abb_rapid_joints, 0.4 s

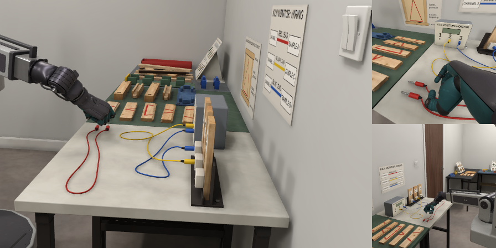R joints 16 81 48 45 -67 -27, 622 3 52, -18 54 -82, 98 20 -8, 7, tips 18 29 104, 18 67 106, 6 36 86, -8 32 78, -18 32 70. Torso joints 604. Base. Camera 1142 -1339 467, -14 95 -28, 98 17 6
MoveAbsJ [15.6,80.5,48.1,45.1,-66.9,-27.2], vmax, fine, tool0;
g_MoveTo 6.9;
Set_thumb [17.7,29.3,104.2];
Set_index [17.6,66.6,105.6];
Set_middle [6.2,35.8,86.2];
Set_ring [-8.4,31.7,78.3];
Set_little [-18.1,32.3,70.3];
Set_torso [603.7];
Set_base [0.0,0.0,0.0];

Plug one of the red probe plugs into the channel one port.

MoveAbsJ [18.1,78.6,62.2,52.2,-72.9,-39.1], vmax, fine, tool0;
g_MoveTo 6.5;
Set_thumb [16.9,28.6,104.8];
Set_index [17.5,66.7,105.4];
Set_middle [6.1,36.1,86.5];
Set_ring [-8.4,31.6,77.8];
Set_little [-17.8,32.8,70.6];
Set_base [-0.2,0.0,0.0];
